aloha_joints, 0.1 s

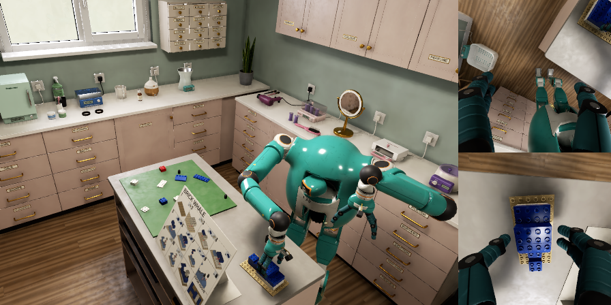R joints 91 30 -60 65 78 -97 74, 570 -60 78, 1 -2 -100, 93 -38 1, 76, tips 0 -49 145, 12 45 147, -12 45 147. L joints 99 66 -50 111 -70 110 -18, 399 184 266, 0 0 -100, 0 -100 0, 126, tips 0 75 145, 12 -74 147, -12 -74 147. Torso joints 467. Base. Camera 1460 160 1105, -78 -38 -50, -46 89 5
[1.724, 1.156, -0.866, 1.933, -1.228, 1.918, -0.313, 1.00, 0.000, 0.075, 0.145, 0.012, -0.074, 0.147, -0.012, -0.074, 0.147, 1.594, 0.517, -1.048, 1.136, 1.357, -1.695, 1.295, 0.61, 0.000, -0.049, 0.145, 0.012, 0.045, 0.147, -0.012, 0.045, 0.147, 0.467, 0.000, 0.000, 0.000]

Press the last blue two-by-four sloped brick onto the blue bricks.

[1.724, 1.152, -0.868, 1.933, -1.228, 1.918, -0.311, 1.00, 0.000, 0.075, 0.145, 0.012, -0.074, 0.147, -0.012, -0.074, 0.147, 1.584, 0.594, -1.016, 1.245, 1.381, -1.740, 1.351, 0.74, 0.000, -0.056, 0.145, 0.012, 0.055, 0.146, -0.012, 0.055, 0.147, 0.467, 0.000, 0.000, 0.000]
